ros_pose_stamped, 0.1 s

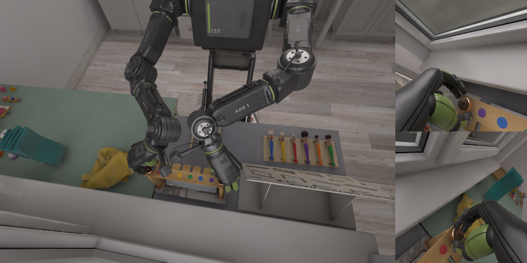R 635 -192 217, 0 -1 -100, 38 -92 1, 20, tips 15 29 124, 24 64 126, 6 64 125, -10 43 56, -22 42 51. L 632 57 216, 0 0 -100, -66 -76 0, 33, tips 15 -23 124, 24 -71 125, 7 -71 125, -10 -40 66, -21 -39 60. Base. Camera 819 71 871, -46 -17 -87, -20 98 -8
right_pose: {position: {x: 0.6354, y: -0.1921, z: 0.2171}, orientation: {x: 0.981, y: 0.195, z: 0.002, w: 0.003}}
right_gripper: {position: 0.0196}
right_thumb: {thumb_x: 0.0154, thumb_y: 0.0293, thumb_z: 0.1244}
right_index: {index_x: 0.0242, index_y: 0.0637, index_z: 0.1257}
right_middle: {middle_x: 0.0061, middle_y: 0.0639, middle_z: 0.1250}
right_ring: {ring_x: -0.0099, ring_y: 0.0432, ring_z: 0.0558}
right_little: {little_x: -0.0217, little_y: 0.0416, little_z: 0.0505}
left_pose: {position: {x: 0.6322, y: 0.0567, z: 0.2161}, orientation: {x: -0.937, y: 0.350, z: 0.000, w: 0.001}}
left_gripper: {position: 0.0332}
left_thumb: {thumb_x: 0.0152, thumb_y: -0.0227, thumb_z: 0.1243}
left_index: {index_x: 0.0237, index_y: -0.0710, index_z: 0.1255}
left_middle: {middle_x: 0.0067, middle_y: -0.0708, middle_z: 0.1252}
left_ring: {ring_x: -0.0099, ring_y: -0.0404, ring_z: 0.0657}
left_little: {little_x: -0.0211, little_y: -0.0390, little_z: 0.0596}
base: {forward: 0.0000, left: 0.0000, turn_left: 0.000}

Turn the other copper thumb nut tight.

right_pose: {position: {x: 0.6353, y: -0.1923, z: 0.2175}, orientation: {x: 0.981, y: 0.195, z: 0.002, w: 0.003}}
right_gripper: {position: 0.0041}
right_thumb: {thumb_x: 0.0171, thumb_y: 0.0370, thumb_z: 0.1223}
right_index: {index_x: 0.0231, index_y: 0.0583, index_z: 0.1242}
right_middle: {middle_x: 0.0061, middle_y: 0.0614, middle_z: 0.1239}
right_ring: {ring_x: -0.0101, ring_y: 0.0425, ring_z: 0.0560}
right_little: {little_x: -0.0212, little_y: 0.0414, little_z: 0.0508}
left_pose: {position: {x: 0.6319, y: 0.0572, z: 0.2160}, orientation: {x: -0.937, y: 0.350, z: 0.000, w: 0.002}}
left_gripper: {position: 0.0306}
left_thumb: {thumb_x: 0.0153, thumb_y: -0.0268, thumb_z: 0.1243}
left_index: {index_x: 0.0237, index_y: -0.0686, index_z: 0.1255}
left_middle: {middle_x: 0.0067, middle_y: -0.0668, middle_z: 0.1252}
left_ring: {ring_x: -0.0100, ring_y: -0.0404, ring_z: 0.0652}
left_little: {little_x: -0.0207, little_y: -0.0391, little_z: 0.0598}
